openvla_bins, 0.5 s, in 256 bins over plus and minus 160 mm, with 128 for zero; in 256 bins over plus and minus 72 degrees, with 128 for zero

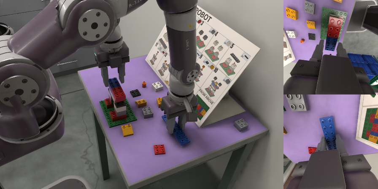R 107 100 826, -1 74 67, 91 -27 31, 31. L -90 -47 845, -1 75 66, -93 23 -28, 41. Base. Camera 649, 2 -75 -67

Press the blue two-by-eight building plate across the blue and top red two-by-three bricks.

67 70 115 128 130 129 0 87 76 158 128 128 128 112 128 128 128
